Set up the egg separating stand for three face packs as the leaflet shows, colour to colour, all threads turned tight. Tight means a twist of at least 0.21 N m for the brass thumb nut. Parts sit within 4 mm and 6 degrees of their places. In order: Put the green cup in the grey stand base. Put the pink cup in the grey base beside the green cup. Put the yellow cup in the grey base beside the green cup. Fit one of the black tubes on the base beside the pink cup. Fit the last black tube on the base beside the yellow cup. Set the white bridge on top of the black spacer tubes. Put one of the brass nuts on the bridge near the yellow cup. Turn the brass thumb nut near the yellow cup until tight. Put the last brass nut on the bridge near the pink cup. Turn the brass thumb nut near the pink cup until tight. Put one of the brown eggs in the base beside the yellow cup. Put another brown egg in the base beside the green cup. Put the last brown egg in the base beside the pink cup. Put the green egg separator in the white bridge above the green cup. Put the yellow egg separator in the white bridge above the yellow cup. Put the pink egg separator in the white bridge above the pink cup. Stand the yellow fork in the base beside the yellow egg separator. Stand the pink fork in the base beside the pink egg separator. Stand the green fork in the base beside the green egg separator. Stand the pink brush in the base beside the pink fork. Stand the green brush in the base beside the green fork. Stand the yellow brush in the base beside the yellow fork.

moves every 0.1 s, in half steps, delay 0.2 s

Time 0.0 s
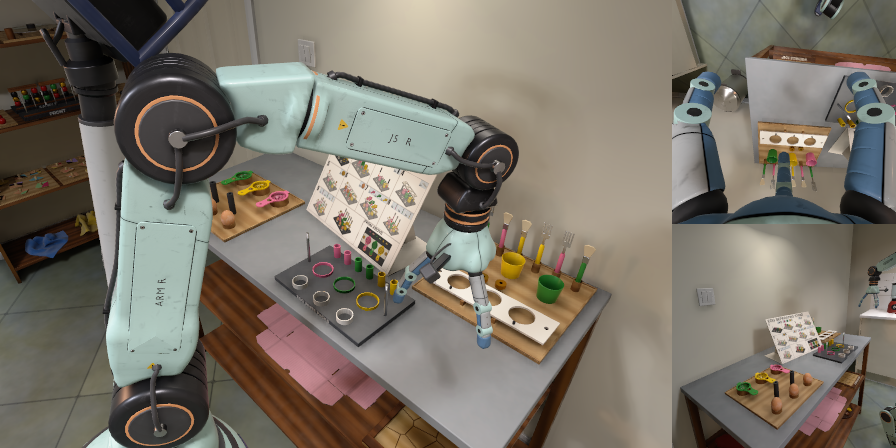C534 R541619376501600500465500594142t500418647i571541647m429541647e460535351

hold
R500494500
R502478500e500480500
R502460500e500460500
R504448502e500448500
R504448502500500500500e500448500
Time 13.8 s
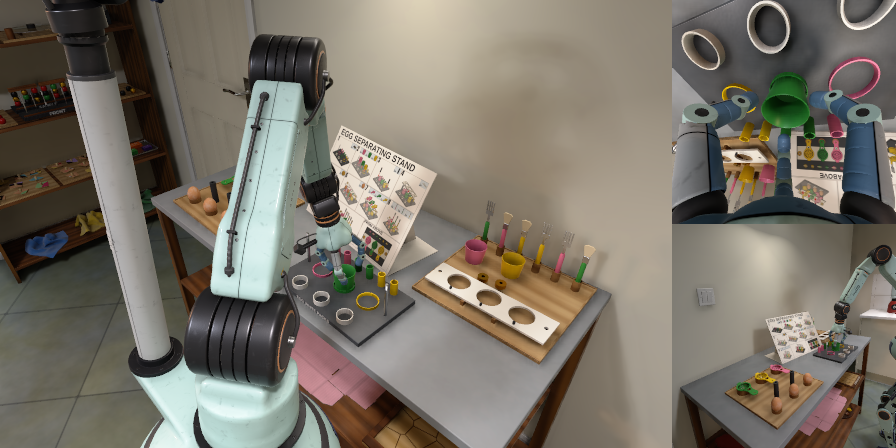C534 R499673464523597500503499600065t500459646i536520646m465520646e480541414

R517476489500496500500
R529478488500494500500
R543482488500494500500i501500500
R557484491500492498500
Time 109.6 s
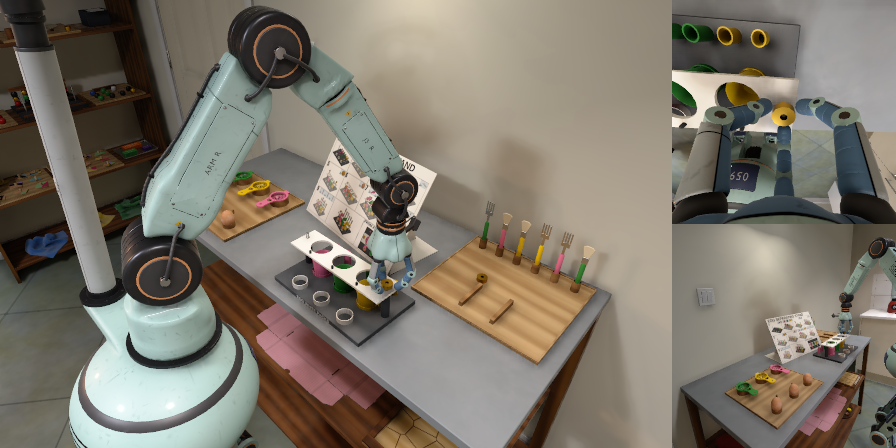C534 R523663438499600500539500408032t500476647i520512647m479512647e473533417

R500500500500388500500
R500500500500390502500
R500500500500390502500
R500500500502390500500
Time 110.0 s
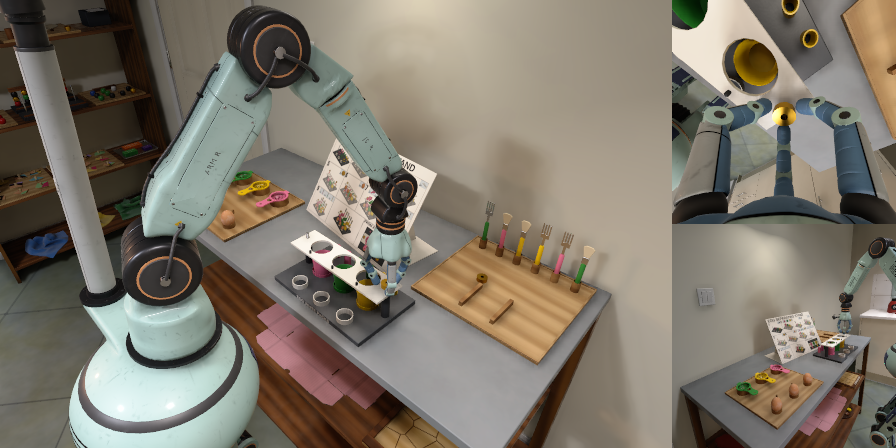C534 R523663438500600499594500466032t500476647i521512647m479512647e473533418

R500500500502390500500
R500500500500388500500
R500500500500390500500
R500500500500390500500
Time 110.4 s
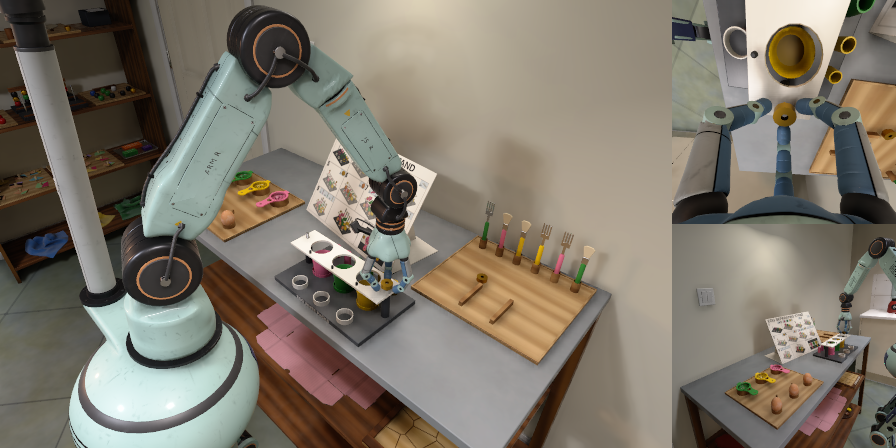C534 R523663438500600500589500546033t500476647i521512647m479512647e473533417

R500500500500388500500
R500500500500388500500
R500500500500390500500
R500500500500390500500
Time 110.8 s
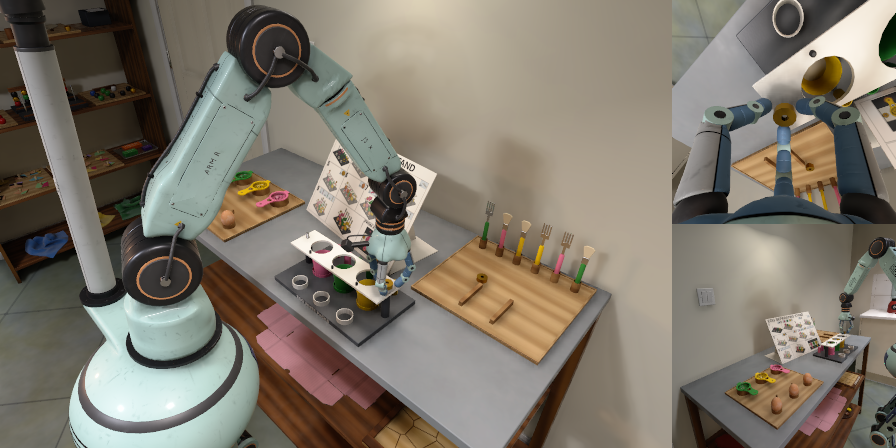C534 R523663438501600500526500597033t500476647i521512647m479512647e473533417

R500500500500390500500
R500500500500388500500
R500500500500390500500
R500500500500388500500t500505500i496497500m505498500
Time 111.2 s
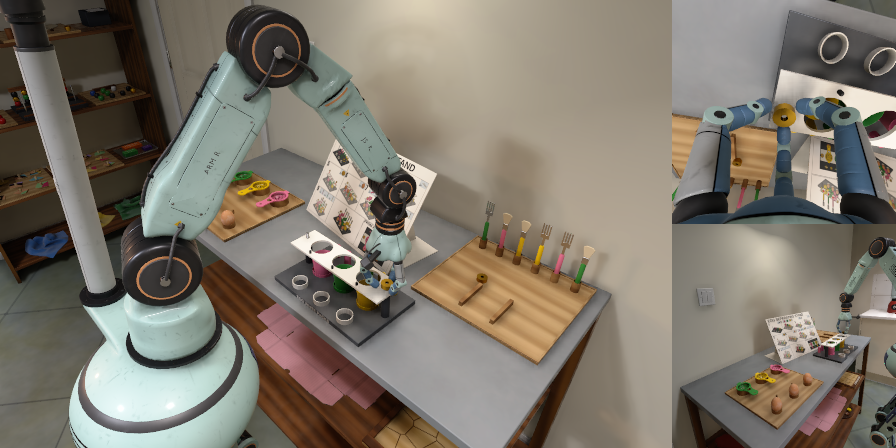C534 R523663438501600500447500585033t500476647i521512647m479512647e473533417

R500500500500388500500
R500500500500396502500t500505500i496497500m505498500
R500500500500436502500t500505500i496498500m501500500
R500500500500486500500t500501499i498499499m502499499
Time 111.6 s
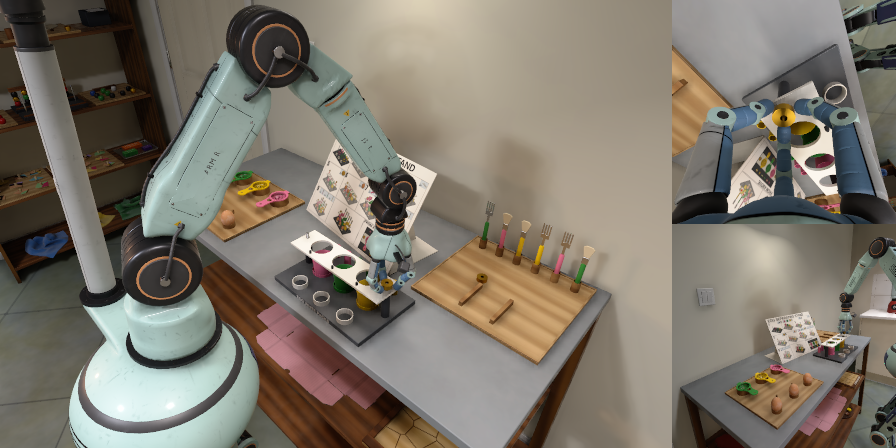C534 R523663438501600500402501519026t500479647i518510647m481511647e473533417

R500500500500542498500t500505498i494496497m507496497
R500500500500588500500t500509496i489492494m512492494
R500500500500608500500t500511495i486492493m514490493
R500500500500610500500
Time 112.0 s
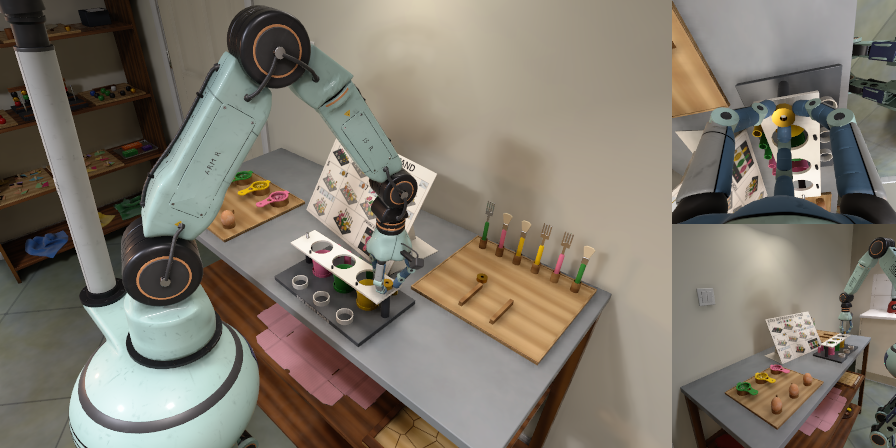C534 R523663438500600500400500504023t500480647i517510647m483511647e473533417

R500500500500610500500i487493493
R500500500500612500500m512490493
R500498500498612500500
R502498500498612500500
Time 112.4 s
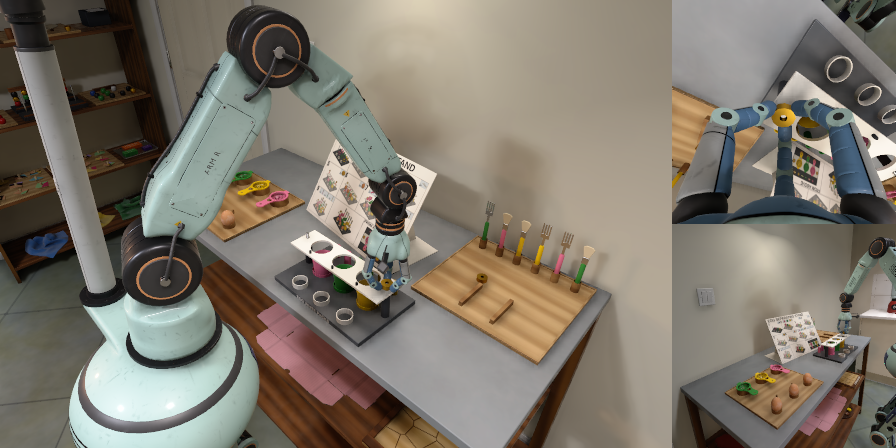C534 R523664438500600501434500575021t500481646i516509646m484511646e473533417

R502500500500610500500
R500500498500610500500
R500498498500612500500
R500498498498610500500
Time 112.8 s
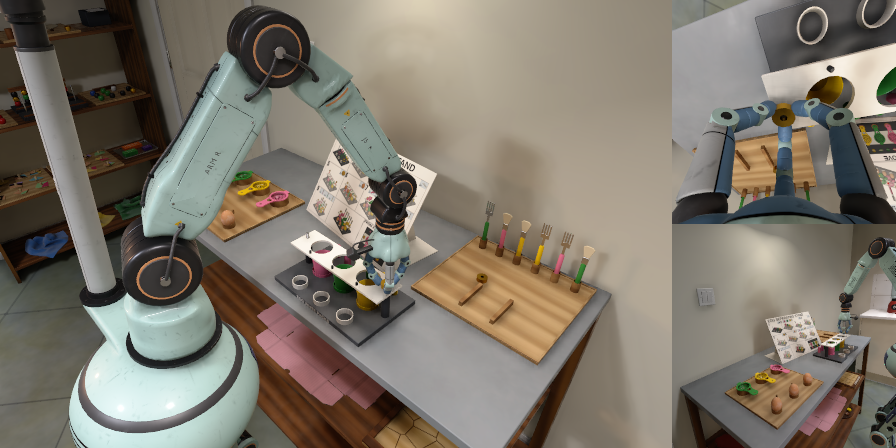C534 R523664438500600500511500599021t500481646i516509646m484511646e473533418

R500500498498612500500
R500500498500610500500m511489493
R500498498500612500500
R500498498500612500500
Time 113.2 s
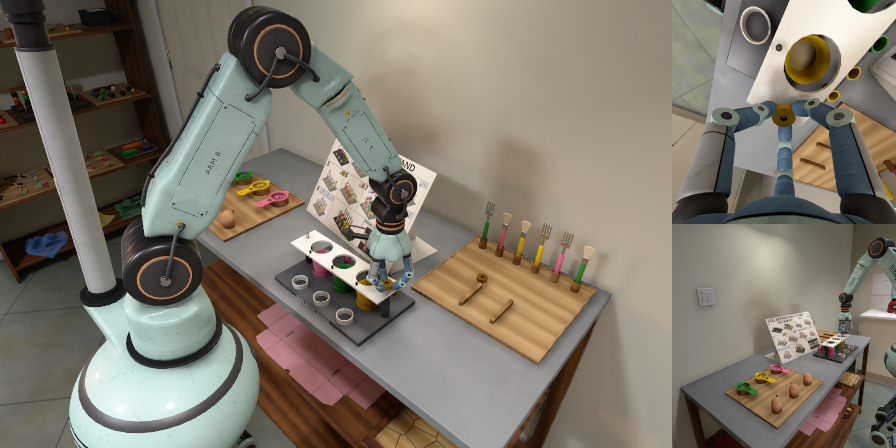C534 R523664438500600499580500560021t500481646i516509646m484511646e473533418

R500500498498612500500
R500500498498610500500
R498498498500610500500
R498498498500610500500
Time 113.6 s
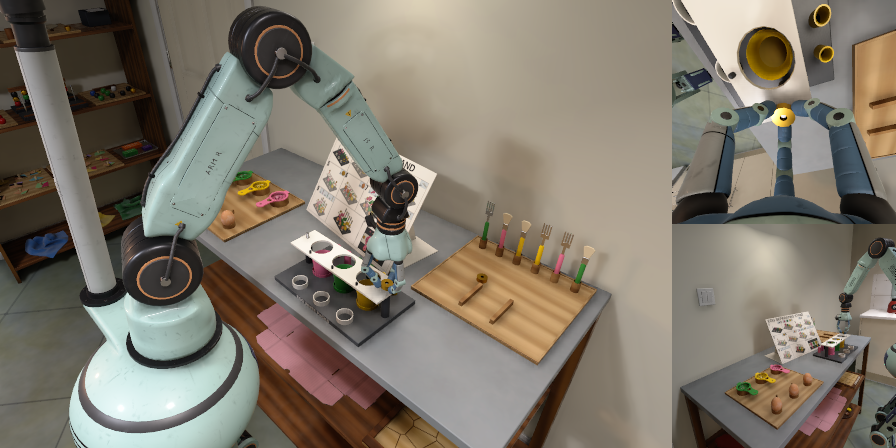C534 R523664438500600499598500481021t500481646i516509646m484510646e473533418

R498500498500612500500m510489493
R498498500498612500500
R498498500498610500500
R498500500500610500500
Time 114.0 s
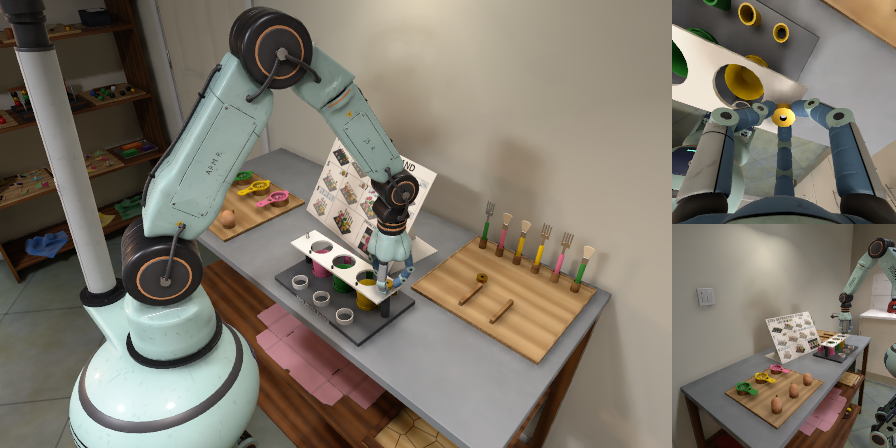C534 R523664438499600500552501415021t500481646i516509646m484510646e474533417

R498498500500610498500
R498498500498610500500
R500498500498612500500
R500498500500604500500
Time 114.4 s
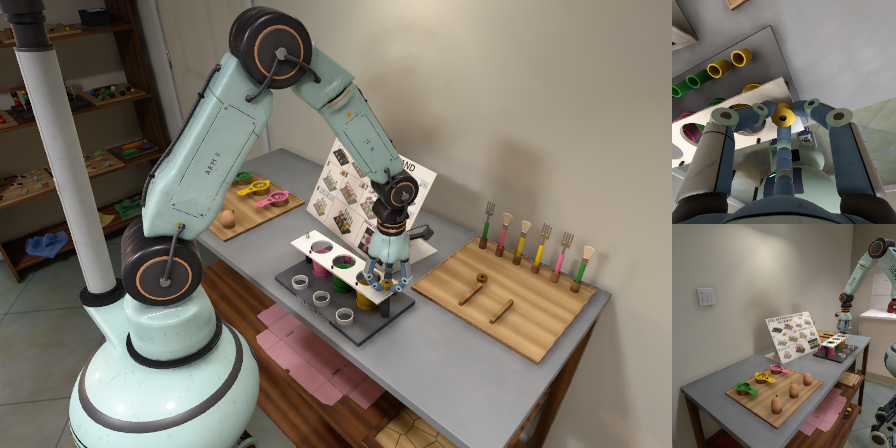C534 R523664438500600501473501404021t500481646i516509646m484510646e473533417

R500498502500564500500
R500498502500524500500
Rt500509496i490494495m509490495
Rt500510495i489493494m510490494
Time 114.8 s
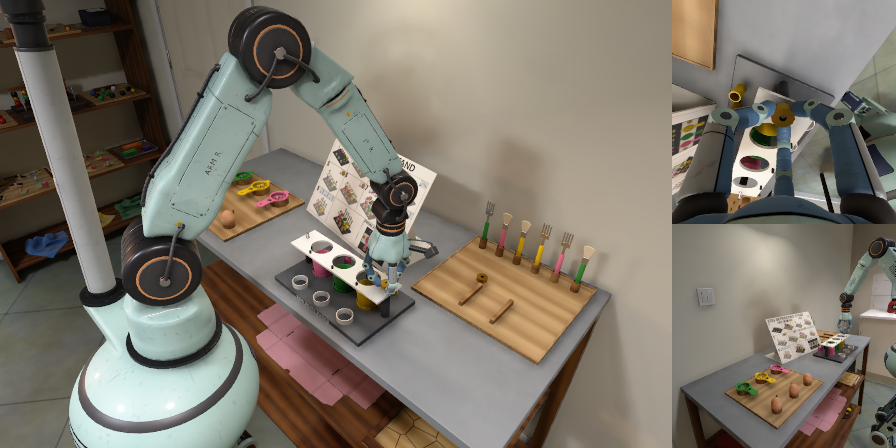C534 R523664438500600501418500443021t500481646i516509646m483509646e473533417

Rt500508496i491494495m508492495
Rt500503499i497498499m503497499
R500498500500492500500t500499500i501501500m499500500
R500498500500454500500t500497500i503502500m497501500
R500500502500412500500t500496500i503502500m497502500
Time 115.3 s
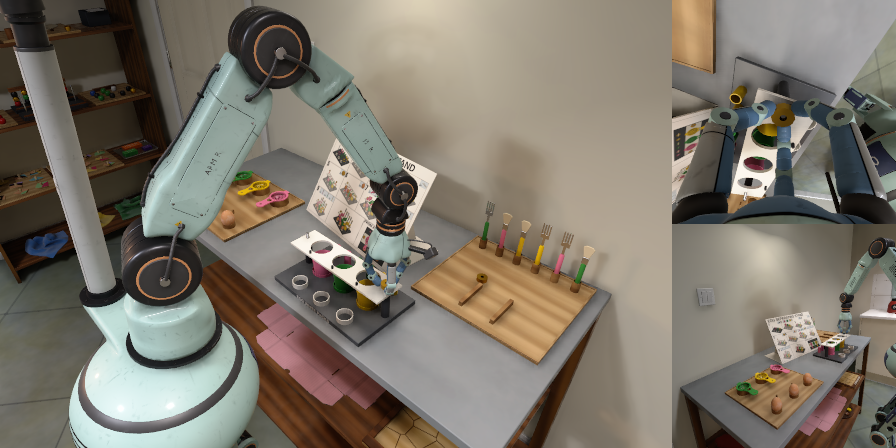C534 R523664438500600501417500444023t500480646i516509646m483510647e473533417

R500500502500392500500
R500500500500390500500i502501500
R500500498502388500500m499501500
R500500500502388500500
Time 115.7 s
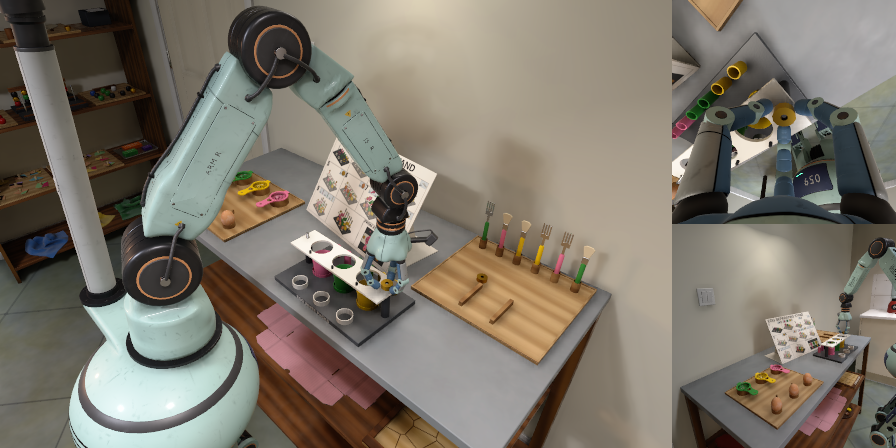C534 R523664438500600500466500406030t500476647i519511646m480512647e473533417

R500500500500390500500i501500500
R500500500500390500500
R500500500500390502500
R500500500500390502500
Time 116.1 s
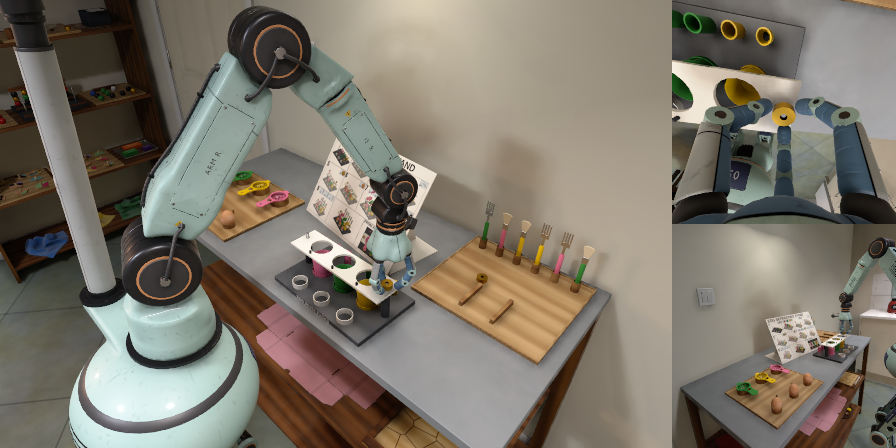C534 R523664438500600500547500412031t500476647i520512646m479512647e473533417

R500500500500388500500
R500500500502388500500
R500500500502390500500
R500500500500388500500
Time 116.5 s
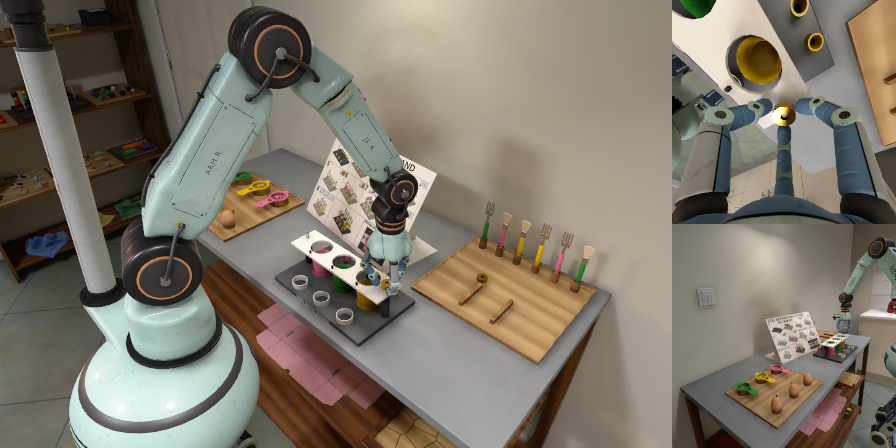C534 R523664438500600499597500474032t500476647i521512646m479512647e473533418

R500500500500388500500
R500500500500388500500
R500500500500388500500
R500500500500390500500
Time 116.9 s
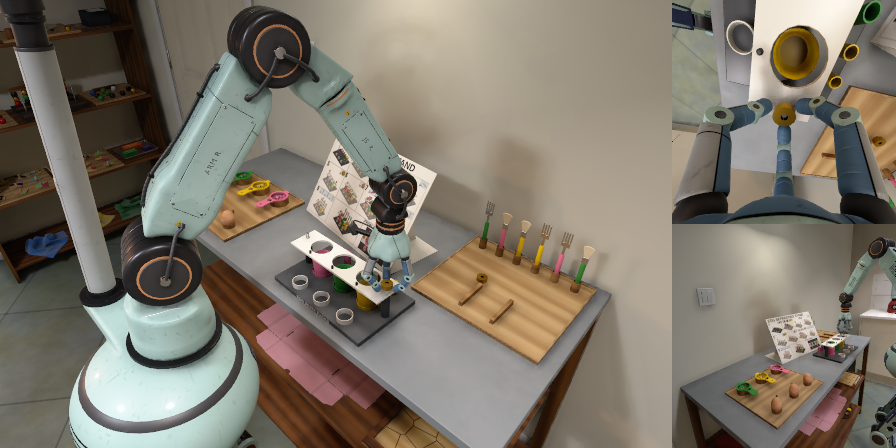C534 R523664438500600500584500554032t500476647i521512646m479512647e473533418

R500500500500390500500
R500500500500388500500
R500500500500388500500
R500500500500390500500
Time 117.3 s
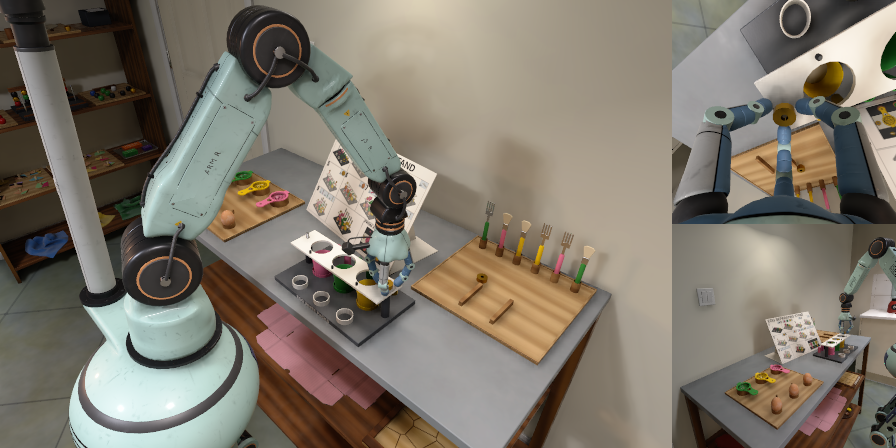C534 R523664438501600500516500599032t500476647i521512646m479512647e473533417

R500500500500390500500
R500500500500390500500
R500500500500388500500
R500500500500388502500t500505500i496498500m505497500
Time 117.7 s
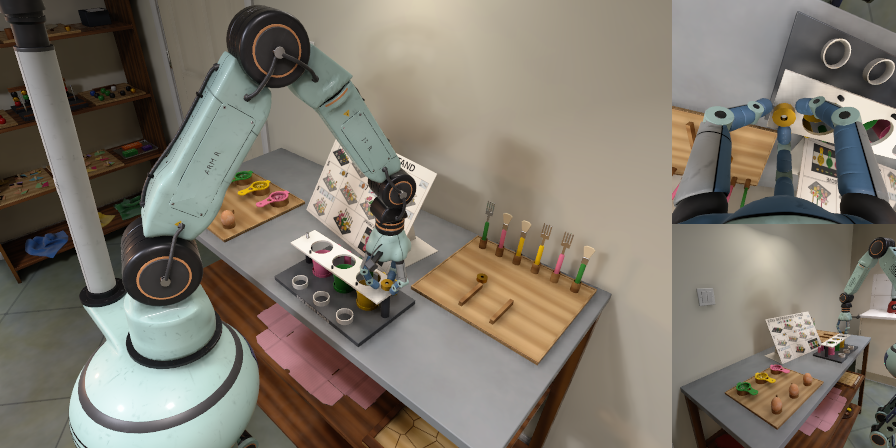C534 R523664438501600500439500579032t500476647i521512646m479512647e473533417

R500500500500390502500
R500500500502398500500t500505500i496498500
R500500500502436500500t500505500i496498500m501499500
R500500500500484500500t500503499i497497499m504497498
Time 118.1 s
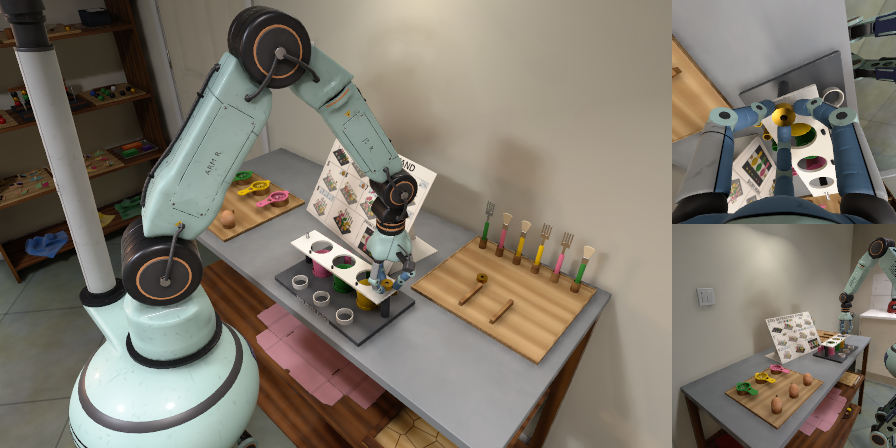C534 R523664438500600500400500509025t500480647i518511647m482510647e473533417

R500500500498542500500t500507497i492495496m510495495
R498500500498588500500t500511495i487492493m515492492
R500500500500608498500t500511494
R500500500500612498500t500510495i487494493
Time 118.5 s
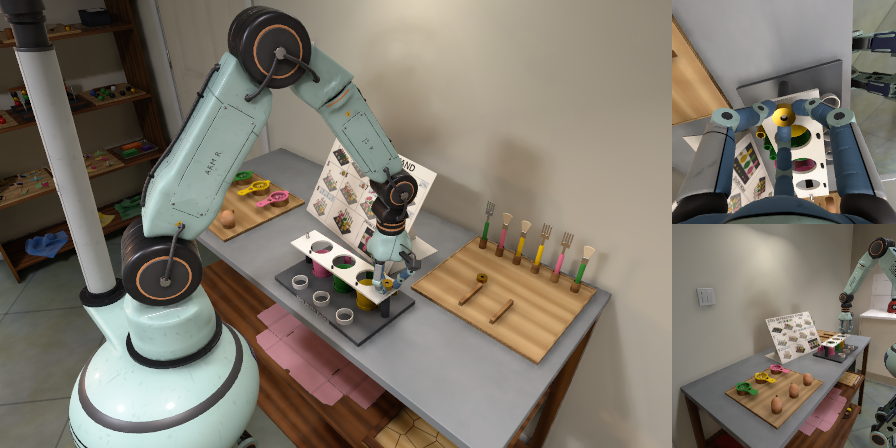C534 R523664438500600500401500512022t500481647i517509647m484510647e473533417

R500500500500610500500m513491493
R500500500500610500500
R500498500500610500500i487495494
R500498500500612500500
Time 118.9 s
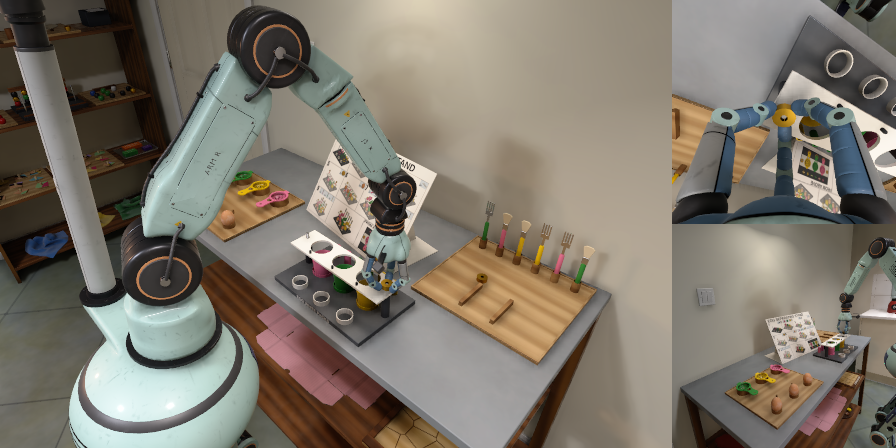C534 R523664438501600500442500581021t500482646i517508646m484510646e473533417

R500500500500612500500
R500500500500612500500
R500498500498610500500
R500498500498610500500
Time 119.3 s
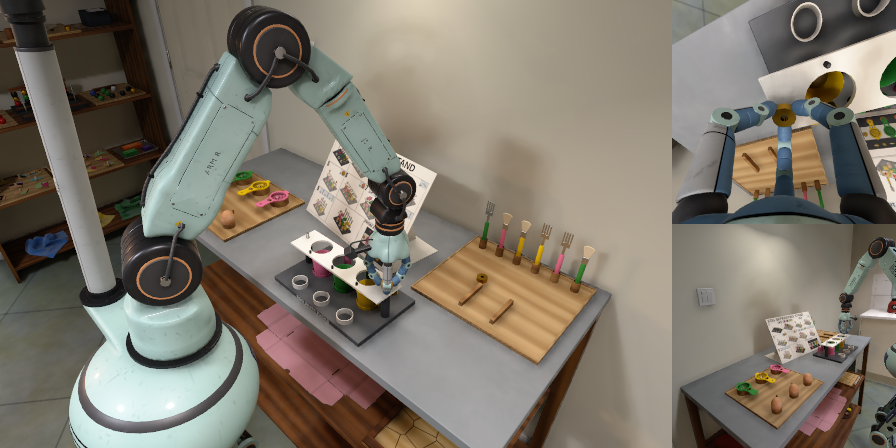C534 R523664438501600500521500598021t500482646i517509646m484510646e473533417

R500500500500610500500i486496493m512490493
R500500500500612500500
R502498498500610500500
R502498498500612500500
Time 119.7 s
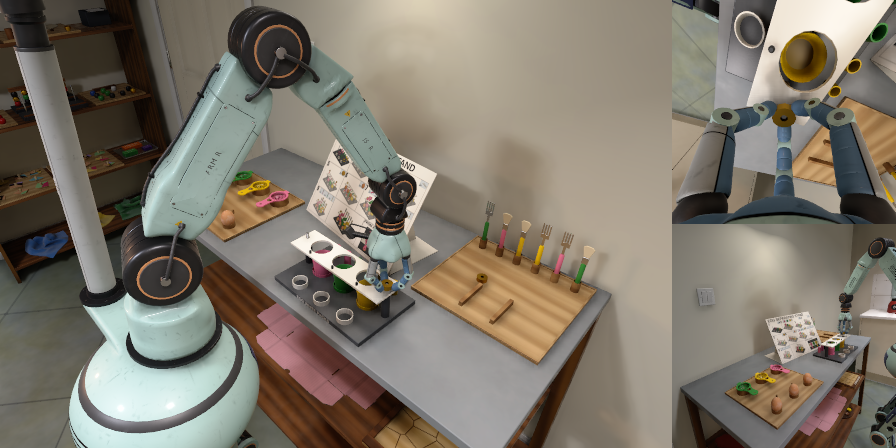C534 R523664438500600499586500551021t500482646i517509646m484510646e473533418

R500500498500612500500
R500500498500612500500
R500498498500610500500
R500498498498612500500
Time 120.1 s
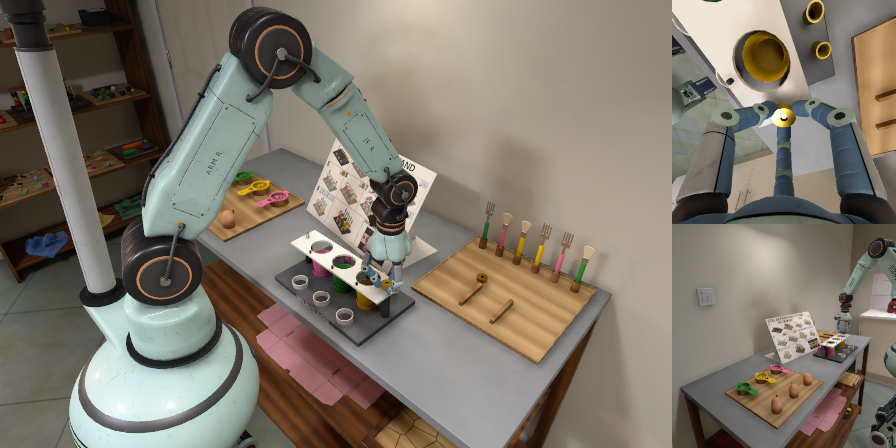C534 R523664438500600500596500472021t500482646i516509646m484509646e473534418

R500500498498610500500
R498500498500612500500
R498498498500612500500
R498498498500612500500
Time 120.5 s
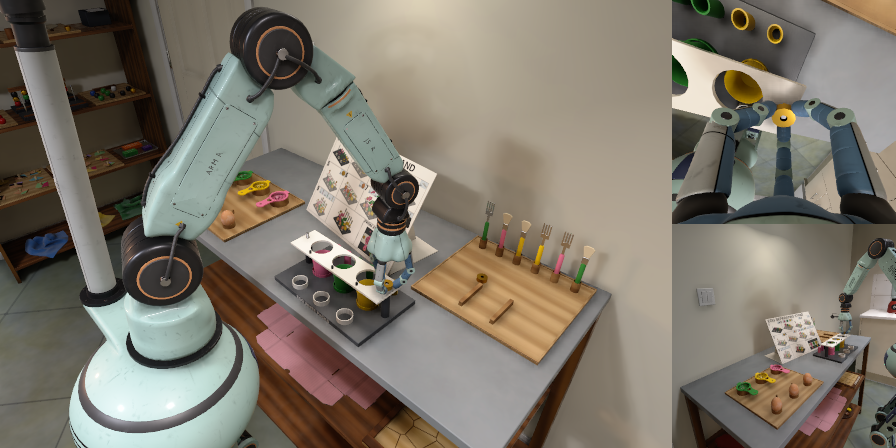C534 R523664438499600500544500410021t500481646i516509646m483509646e474534418

R498500498498610500500
R498498498498610500500
R498498500498612500500
R498500500500604498500
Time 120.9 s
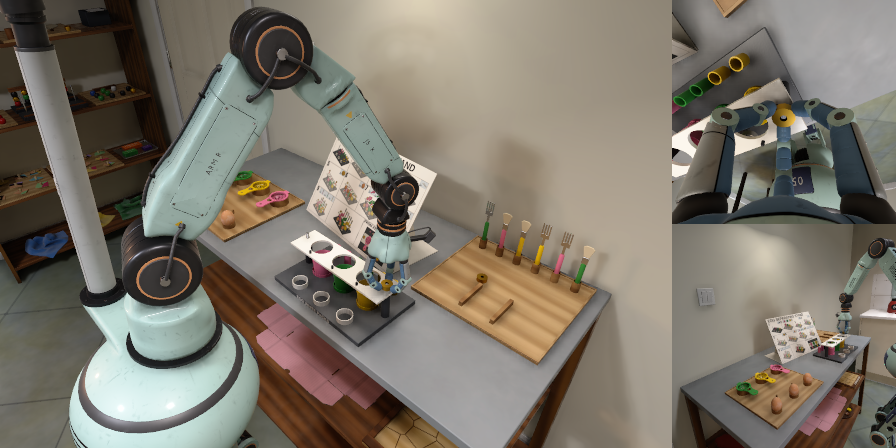C534 R523664438499600501463500407021t500481646i516509646m483509646e474534417

R498498500500564498500
R498498500500524500500
hold
hold
